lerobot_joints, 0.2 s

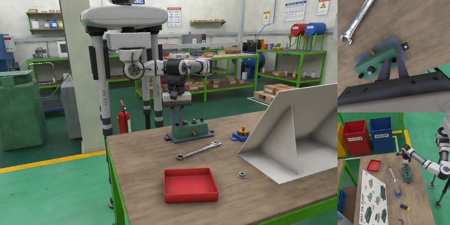R joints -79 89 82 130 86 97 144, 594 94 74, 0 1 -100, -26 -97 -1, 19. Torso joints 627. Base. Camera 1435 -237 414, -90 31 -31, 34 94 -3
{"j1.pos": -79.3, "j2.pos": 88.5, "j3.pos": 82.3, "j4.pos": 130.0, "j5.pos": 86.4, "j6.pos": 97.1, "j7.pos": 144.2, "grip.pos": 18, "t1.pos": 626.7, "forward.pos": 0.0, "left.pos": 0.0, "turn_left.pos": 0.0}

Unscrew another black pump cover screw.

{"j1.pos": -79.4, "j2.pos": 88.2, "j3.pos": 82.1, "j4.pos": 130.1, "j5.pos": 86.6, "j6.pos": 97.4, "j7.pos": 163.2, "grip.pos": 0, "t1.pos": 626.7, "forward.pos": -0.1, "left.pos": 0.2, "turn_left.pos": 0.0}
